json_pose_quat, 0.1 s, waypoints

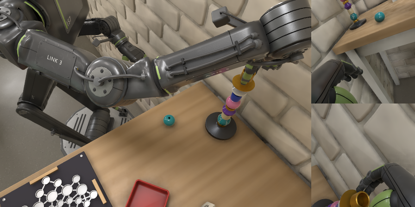R 621 -237 1164, -1 -1 -100, 43 90 -1, 26, tips 16 24 124, 23 66 125, 6 65 125, -10 42 57, -22 42 51. L 289 -7 862, 16 -28 -95, -87 41 -27, 96, tips 15 12 123, 21 -106 124, 4 -106 125, -13 -107 122, -28 -104 102. Base. Camera 435 -613 1553, -6 56 -83, 99 11 1
{"right": {"position": [0.621, -0.237, 1.164], "rotation": [0.005, -0.221, -0.975, 0.005], "gripper": 0.026, "thumb": [0.016, 0.024, 0.124], "index": [0.023, 0.066, 0.125], "middle": [0.006, 0.065, 0.125], "ring": [-0.010, 0.042, 0.057], "little": [-0.022, 0.042, 0.051]}, "left": {"position": [0.289, -0.007, 0.862], "rotation": [0.007, 0.518, -0.839, 0.164], "gripper": 0.096, "thumb": [0.015, 0.012, 0.123], "index": [0.021, -0.106, 0.124], "middle": [0.004, -0.106, 0.125], "ring": [-0.013, -0.107, 0.122], "little": [-0.028, -0.104, 0.102]}, "base": [0.000, 0.000, 0.000]}

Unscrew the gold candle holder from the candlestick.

{"right": {"position": [0.621, -0.238, 1.165], "rotation": [0.003, -0.375, -0.927, 0.007], "gripper": 0.038, "thumb": [0.015, 0.018, 0.124], "index": [0.023, 0.074, 0.125], "middle": [0.006, 0.074, 0.125], "ring": [-0.010, 0.041, 0.059], "little": [-0.022, 0.041, 0.053]}, "left": {"rotation": [0.006, 0.517, -0.841, 0.161]}}
